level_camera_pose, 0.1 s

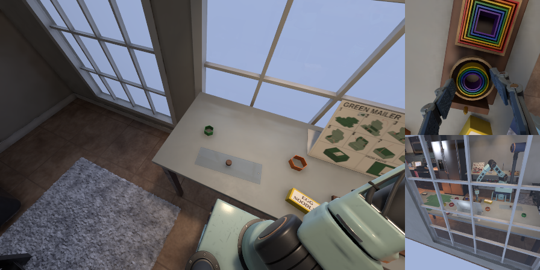R 614 651 75, -1 100 0, 5 0 -100, 68. Base. Camera 710, 0 82 57, 100 0 0
R654663269499600500505500400068 B500500500

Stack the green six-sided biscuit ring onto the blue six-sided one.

R653660269499600500506500400068
